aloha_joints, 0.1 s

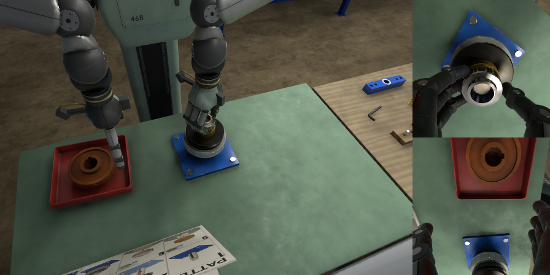R joints 126 42 -118 131 -71 18 -3, 407 -193 179, 0 -1 -100, -100 2 0, 126, tips 0 -80 143, 23 78 144, 0 78 144, -23 78 145. L joints 115 20 -108 122 -70 16 130, 405 54 156, -1 0 -100, -49 87 1, 51, tips 0 36 145, 23 -25 147, 0 -32 147, -23 -25 147. Torso joints 680. Base. Camera 855 -131 716, -56 24 -80, 35 94 4
[2.011, 0.353, -1.883, 2.133, -1.221, 0.274, 2.273, 0.40, 0.000, 0.036, 0.145, 0.023, -0.025, 0.147, 0.000, -0.032, 0.147, -0.023, -0.025, 0.147, 2.205, 0.732, -2.068, 2.292, -1.239, 0.313, -0.060, 1.00, 0.000, -0.080, 0.143, 0.023, 0.078, 0.144, 0.000, 0.078, 0.144, -0.023, 0.078, 0.145, 0.680, 0.000, 0.000, 0.000]

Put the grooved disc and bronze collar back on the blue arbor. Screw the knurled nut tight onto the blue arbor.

[2.043, 0.340, -1.918, 2.140, -1.184, 0.285, 1.807, 0.41, 0.000, 0.034, 0.145, 0.023, -0.019, 0.146, 0.000, -0.031, 0.147, -0.023, -0.019, 0.146, 2.206, 0.731, -2.067, 2.292, -1.240, 0.314, -0.058, 1.00, 0.000, -0.080, 0.143, 0.023, 0.078, 0.145, 0.000, 0.078, 0.145, -0.023, 0.078, 0.145, 0.680, 0.000, 0.000, 0.000]
